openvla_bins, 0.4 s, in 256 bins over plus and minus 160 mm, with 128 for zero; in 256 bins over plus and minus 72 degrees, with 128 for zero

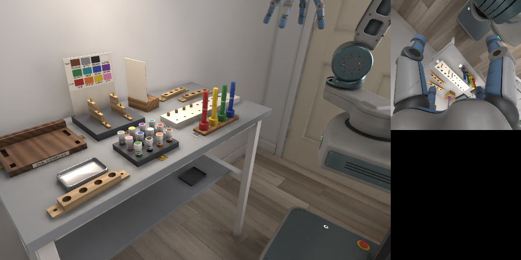R 329 -368 853, -4 88 48, -61 36 -70, 160, tips 0 -93 158, 93 0 158, 0 93 158, -93 0 158. Base. Camera 408, 4 -88 -48

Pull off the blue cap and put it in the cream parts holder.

128 128 128 128 128 128 255 128 128 128 128 128 128 128 128 128 128 128 128 159 130 143
